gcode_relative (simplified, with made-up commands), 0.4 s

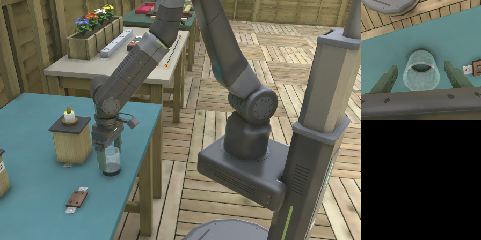R 333 354 50, -1 -1 -100, -38 93 0, 88. Base. Camera -322 853 628, 54 -69 -48, -77 -63 4

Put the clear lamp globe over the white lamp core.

G91 G1 X0.2 Y0.0 Z-0.5 A0.2 B-0.4 C0.0 S48.6
